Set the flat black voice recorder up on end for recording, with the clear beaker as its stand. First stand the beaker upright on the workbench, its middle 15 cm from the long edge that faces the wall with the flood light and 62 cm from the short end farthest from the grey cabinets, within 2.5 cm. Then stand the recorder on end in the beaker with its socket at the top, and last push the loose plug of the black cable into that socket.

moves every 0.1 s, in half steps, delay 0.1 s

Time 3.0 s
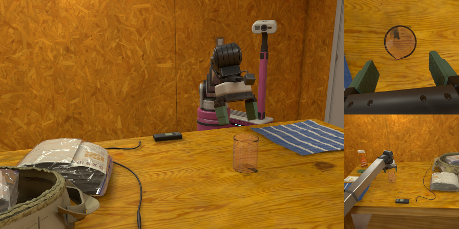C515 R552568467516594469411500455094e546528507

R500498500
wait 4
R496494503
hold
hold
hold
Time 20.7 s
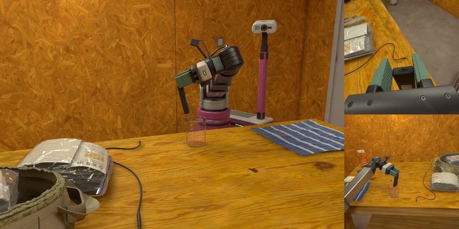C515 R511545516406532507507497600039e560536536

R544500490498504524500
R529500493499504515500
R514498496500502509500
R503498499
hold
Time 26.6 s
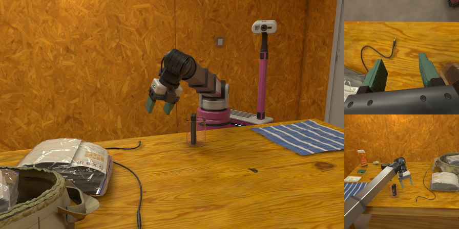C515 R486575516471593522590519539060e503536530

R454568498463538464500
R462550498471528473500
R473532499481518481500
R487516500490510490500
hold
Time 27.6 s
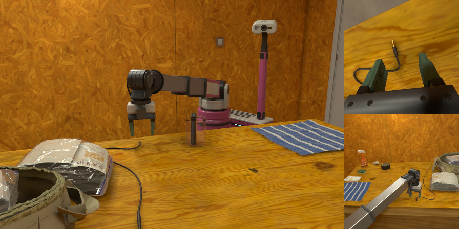C515 R475593515500600500600500510057e483548538

R488536498
R493530501
R497518501
hold
hold
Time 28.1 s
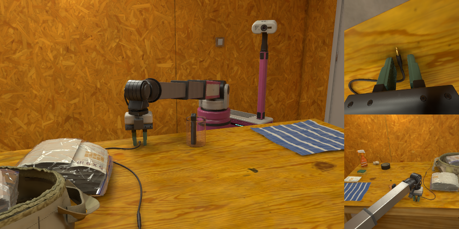C515 R473600514500600500600500510024e482555537

R499498502
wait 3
R497496501500500500476
hold
R499498502
hold
hold
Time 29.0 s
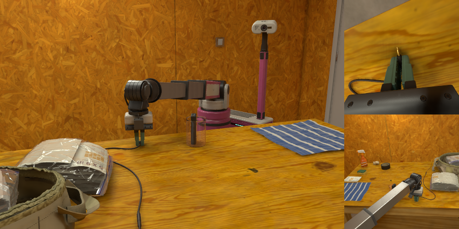C515 R473600514500600500600500510006e482555538

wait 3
R500484500496500498500
R504470500492500498500
R513466498483498498500
R519468494472498497500
R524470493464498494500
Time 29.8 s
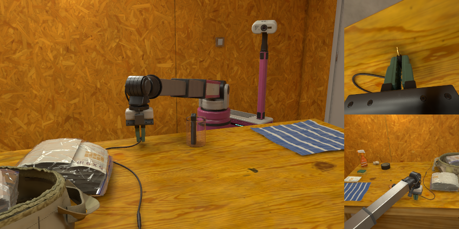C515 R475595514502600491599499511006e483550542

R526468494463498494500
R526466494463496494500
R526466494462496495500
R526466494463498496500
R526466494464498494500
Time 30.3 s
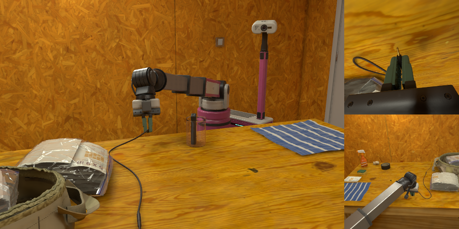C515 R483587512508591458599498514006e488547556

R526466494463496494500
R527466496463496494500
R528466495463496494500
R526466494463496494500
R525464495463498494500
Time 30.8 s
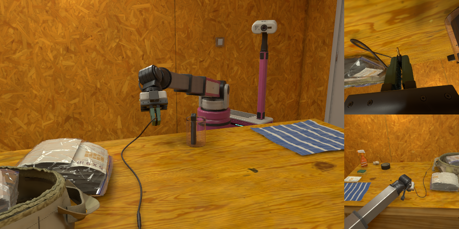C515 R490578510515571431598497518006e492549567

R527464496463498494500
R527464496463498496500
R527462496463496496500
R527462496463496494500
R526464498463496494500
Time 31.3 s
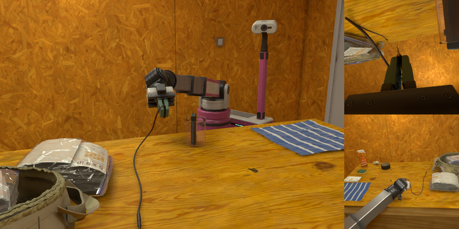C515 R497570509519546413598498521006e496552574

R523464499464498494500
R522466498469498495500
R517474498475498496500
R512482499483498498500
R505490503
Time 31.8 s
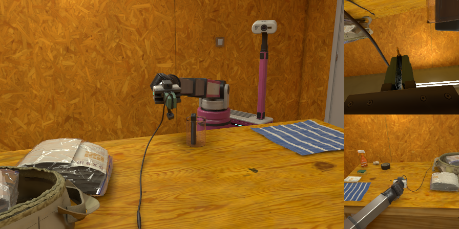C515 R504561508523516404597500523006e501557578

R501494503496500498500
R499498502498500499500
hold
R502498501
R514498503
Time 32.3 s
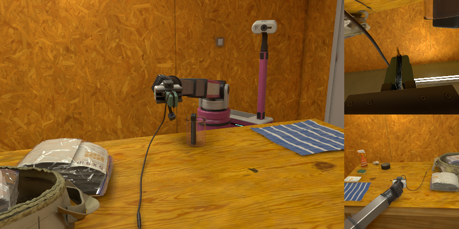C515 R504560508523513404597500524006e501558578

R533500506
R551502511
R560502512
R558502511
R547504509
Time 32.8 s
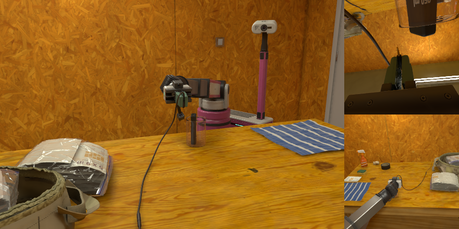C515 R515561510523513404597500523006e511559580

R528508506
R512512504
R501508503
hold
R497498501501500498500
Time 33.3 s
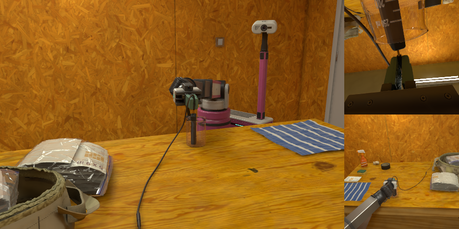C515 R522564511523513404597500524006e517561582

hold
hold
hold
hold
R499498502
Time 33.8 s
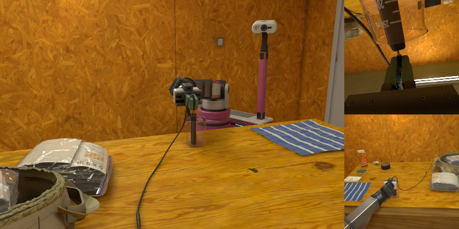C515 R522564511523514404597499524006e517561582

R499500502
R498502504
R496504503
R497506501
R500508500
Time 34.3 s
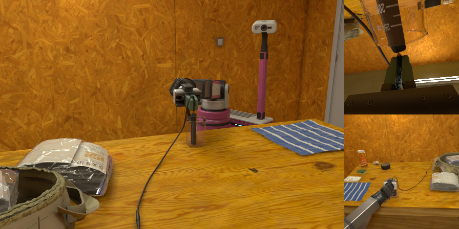C515 R522565512523514404597499524006e517562582

R499508502
R497508501
R497508501
R499510502
R499510502
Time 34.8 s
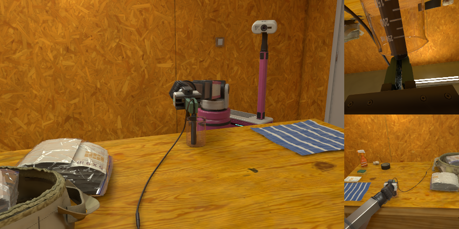C515 R522568512523513404597499524006e517565582

R500514500
R498498499500500500500
R500498500502500501500
hold
hold
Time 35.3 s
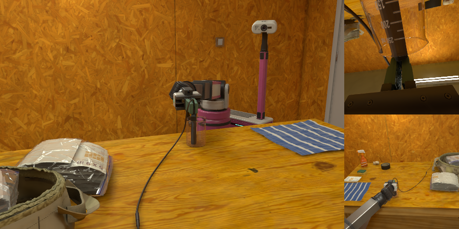C515 R522568511523513404597499523006e517565582

R497498501
hold
hold
R499496502502500501500
R499494502
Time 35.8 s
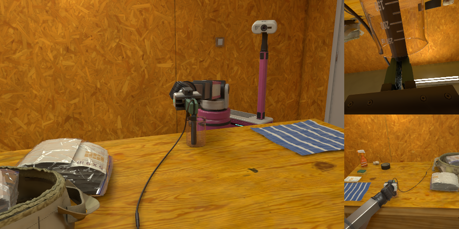C515 R522568511523513404597499523006e517564582

R497492501
R497494501
hold
hold
R499500502
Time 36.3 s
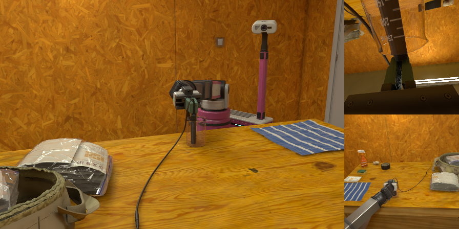C515 R522567511523514404597500523006e517564582

R499502502
R497502501
R497500501500500500511
hold
hold
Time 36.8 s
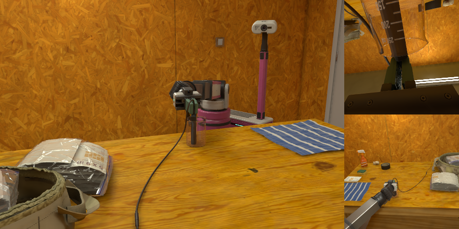C515 R522568512523514404597499523015e517565582

hold
R498498504
R494496520
R490492540
R488484557
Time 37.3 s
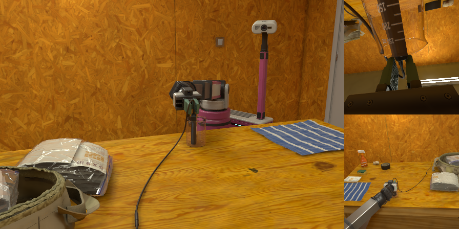C515 R521568514523514404597500523017e516564586

R485478567
R482470576
R480464580500500500540
R485470567500500500540
R490478544498500499540
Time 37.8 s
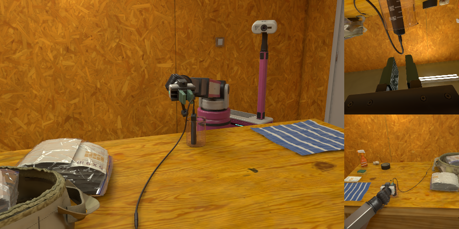C515 R517562531523514404597500523017e513560601

R493488521500500500540
R496494507500500500537
hold
hold
hold
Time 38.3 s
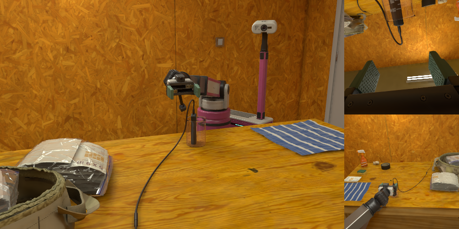C515 R516559537523514404597499523094e512557607

hold
hold
hold
hold
hold
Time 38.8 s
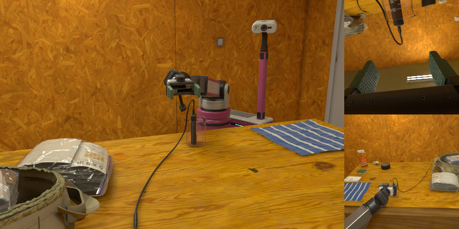C515 R516559537523514404597499523094e512557607

hold
hold
hold
hold
hold
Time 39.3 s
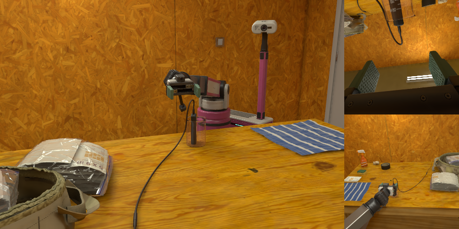C515 R516559537523514404597499523094e512557607

hold
hold
hold
hold
hold
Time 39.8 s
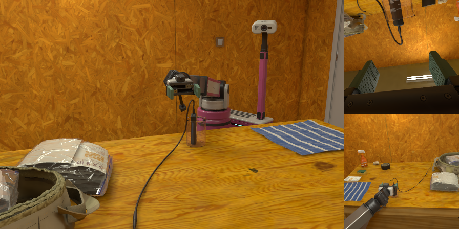C515 R516559537523514404597499523094e512557607

done
